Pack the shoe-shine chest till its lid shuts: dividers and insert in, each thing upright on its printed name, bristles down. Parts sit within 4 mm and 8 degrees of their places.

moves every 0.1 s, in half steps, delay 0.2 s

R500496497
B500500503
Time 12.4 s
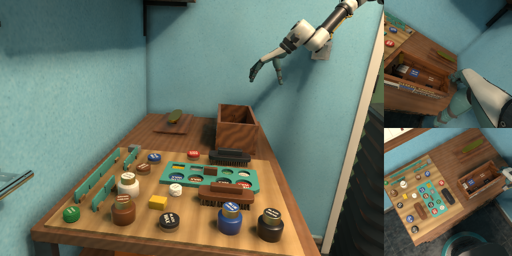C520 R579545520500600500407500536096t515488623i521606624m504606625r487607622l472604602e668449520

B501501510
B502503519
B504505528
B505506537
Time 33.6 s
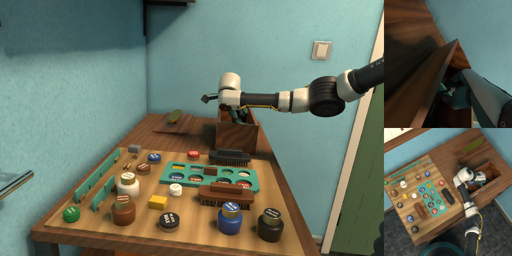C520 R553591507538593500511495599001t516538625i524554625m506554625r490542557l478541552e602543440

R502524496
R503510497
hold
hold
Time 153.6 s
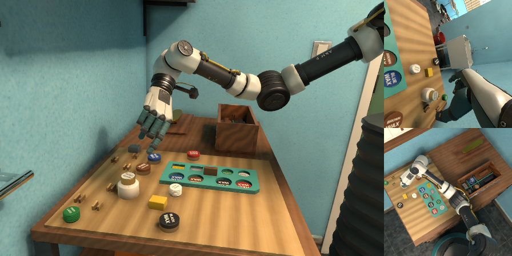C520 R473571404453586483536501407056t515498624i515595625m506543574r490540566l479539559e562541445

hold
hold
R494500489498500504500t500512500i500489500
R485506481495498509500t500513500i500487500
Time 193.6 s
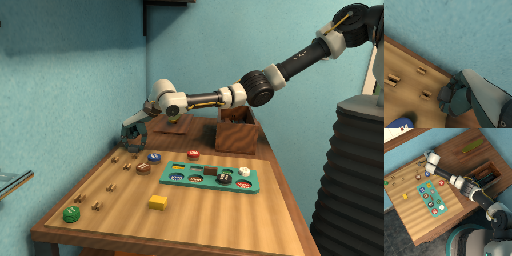C520 R453599464500600500403500524022t516521624i516572625m506544574r490540566l479539560e557544470

Rt500505499i500495499r500500499l500500499
Rt500509498i501491498m501500497r500500497l500500497
Rt500511498i501489498l501500497
R503492500m500500497r500500497
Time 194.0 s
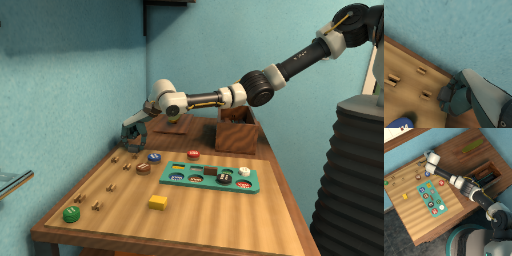C520 R453599464500600500403500524020t515522624i515571625m506544573r490540566l479539559e557544470

R503474500t500511498i501488498m500500497r500500497l501501497
R506454498t501511498m500500497r500500497
R525442487m500500497r500500497l500500498
R548442474500498500500m500500497r500500497l500500498
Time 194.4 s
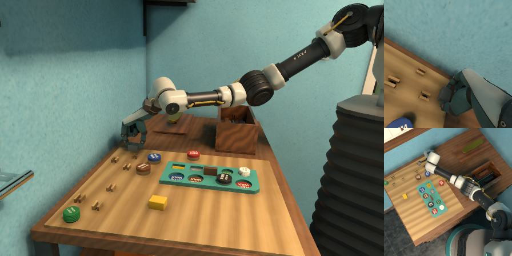C520 R453596464500600500403500524019t515523624i515570625m506544569r490540562l479539555e557544471

R572462459500496500500
R589484448500494497500m500500497r500501497l500501498
R595498443500494497500
R596500440499494498500
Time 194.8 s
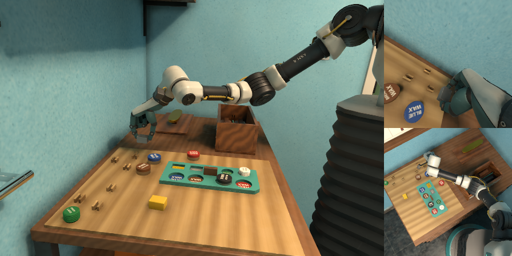C520 R465587457500600500402500522019t515523624i515570625m507544566r491540559l479540553e563546481

R597502442499494498500m500501498r499501499l500501499
R597502442
R596502440499496498500
R593504440499494498500r500502499
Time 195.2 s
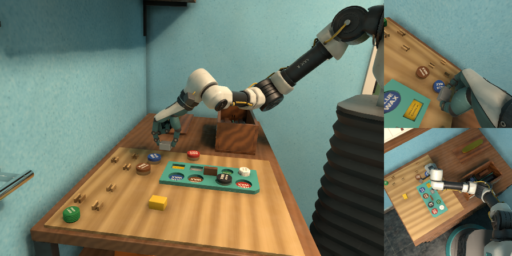C520 R485587445500600500402500518019t515523624i515570625m507545563r490541557l479541551e572553488

R584508447502494499500
R568514457502496499500
R543522473
R520526486499498498500
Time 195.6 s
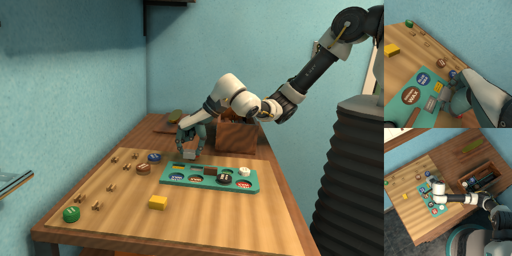C520 R504589433500600500401500514019t515523624i515570625m507545562r490543556l478541551e584563482

R506518495
hold
R502496499
hold
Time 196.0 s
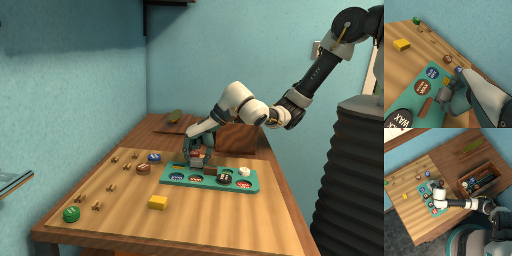C520 R507594431501600500401501513019t515523624i515570625m507545562r490543556l478541551e591567478

hold
hold
hold
R500498497
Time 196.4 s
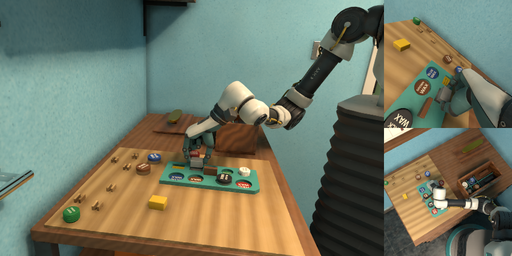C520 R507594431501600500401501513019t515523624i515570625m507545562r490543556l478541551e591567478

hold
hold
hold
R502502499
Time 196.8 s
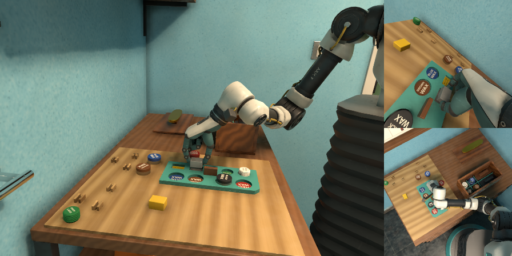C520 R507594431501600500401501513019t515523624i515570625m507545562r490543556l478541551e591567478

R502508499501502502500
R502514499
R503514497
hold
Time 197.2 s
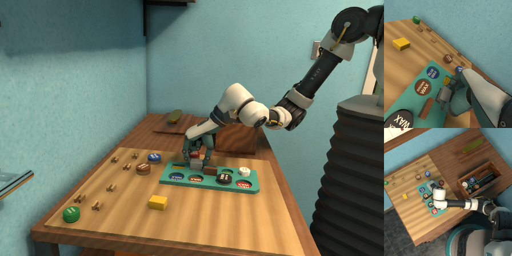C520 R507595431500600500401500514019t515523624i515570625m507545562r490543556l478541551e591567478

hold
hold
Rt500506499i501495499
R502498499t501500500i500499500
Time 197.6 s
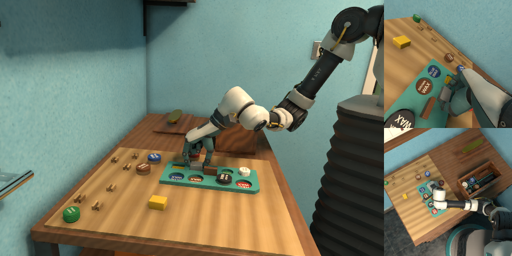C520 R507597431500600500401500514019t515523624i515570625m507545562r490543556l478541551e592568477

Rt500498500i500502500
Rt500496500i500504500
Rt500490500i500511500m500499503r500499502l500499502
Rt500491500m500499506r500496503l501497503
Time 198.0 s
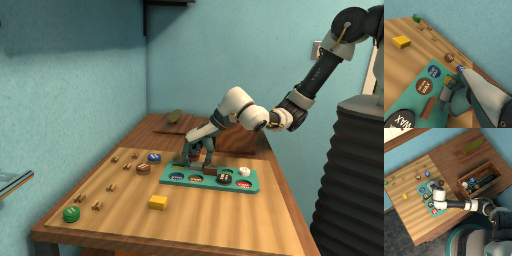C520 R507597431500600500401500514023t515521624i515572626m507545562r490543556l478541551e592568477

Rt500495500i500506500m500500507r500499505l500499505
Ri500501500m500500506r500499503l500499503
R502486499m500500505r500500502l500500502
R502466499m500499504r500501504l501500502
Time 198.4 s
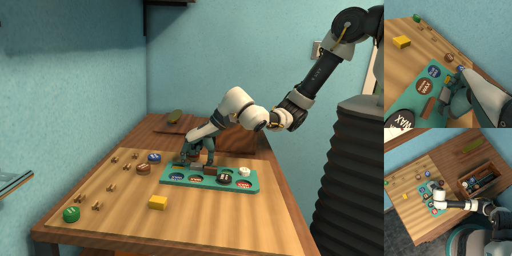C520 R507597431500600500401500514035t515512624i515582626m507544569r490541560l478539555e592568477

R483452498500498500500r500501504
R451450496500492500500m500500502
R422460494502486499500r500499501l500500502
R404470490500482500500r500499501
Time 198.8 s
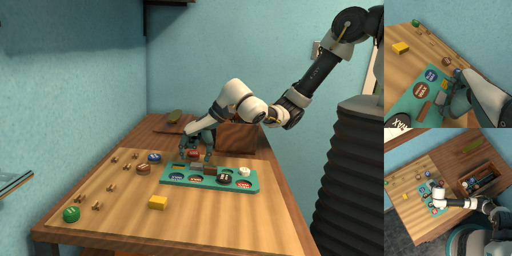C520 R504590430500600500401500513035t515512624i515581626m506543573r490542564l479539557e589566477

R396476489500480500500
R397478491500480500500r500499501
R404486490500482503500
R420498493500486503500
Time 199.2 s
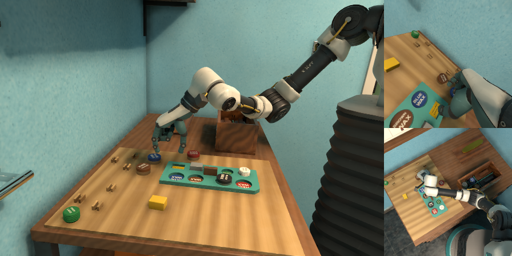C520 R483585429502600501400502499035t515512624i515581626m506544574r490541565l479539559e574559473

R444512494500490503500
R473522496500494503500
R496522498
hold
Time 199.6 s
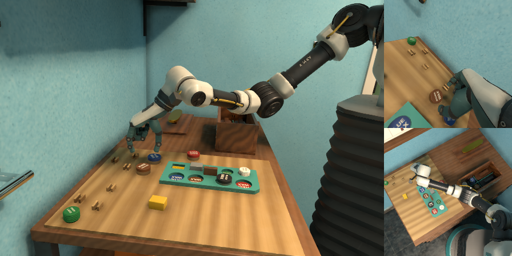C520 R467586428501600501401501490035t515512624i515581626m506544574r490540566l479539559e564552464

hold
hold
hold
R503512497t500497500i500503500
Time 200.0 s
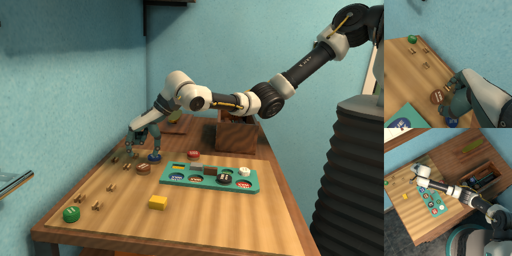C520 R467588428500600501401500489035t515512624i515581626m506544574r490540566l479539559e564552463

R503526497
R503532497
R502532496
R503528497
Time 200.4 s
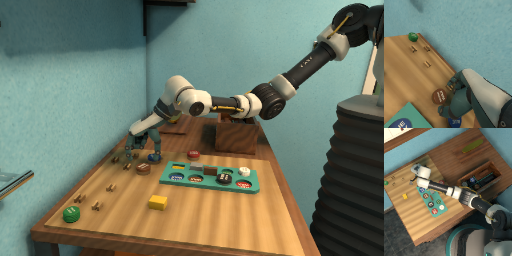C520 R467593427500600501401501489038t515510624i515584626m506544574r490540566l479539559e565553462

R504522499
R503512500
R503502500
hold
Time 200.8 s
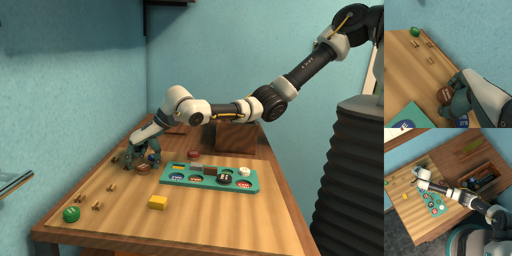C520 R467599427501600501401501489039t515510624i515584626m506544574r490540566l479539559e566554460

hold
hold
hold
R503494500
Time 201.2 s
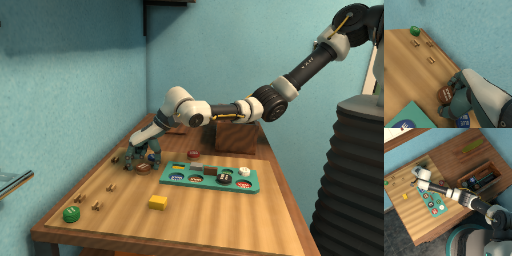C520 R467599427500600501401500489039t515510624i515584626m506544574r490540566l479539559e566554460

hold
hold
hold
Rt500505500i500496500
